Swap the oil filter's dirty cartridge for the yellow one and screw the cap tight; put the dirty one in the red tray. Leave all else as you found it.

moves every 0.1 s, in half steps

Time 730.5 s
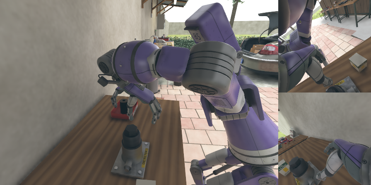C524 R479591418517566427402500478076t515501624i521592626m504593625r487593622e556573500 L500574357500600500403500522066t515494625i521413626m504412625r488412622e534521324

hold
hold
hold
hold
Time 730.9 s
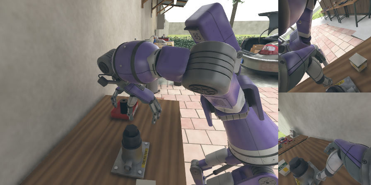C524 R479591418517566427402500478076t515501624i521592626m504593625r487593622e556573500 L500574357500600500403500522066t515494625i521413626m504412625r488412622e534521324

hold
hold
hold
hold
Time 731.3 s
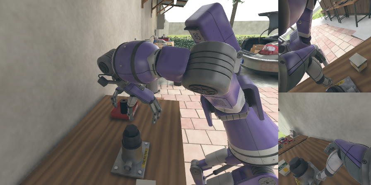C524 R479591418517566427402500478076t515501624i521592626m504593625r487593622e556573500 L500574357500600500403500522066t515494625i521413626m504412625r488412622e534521324

done
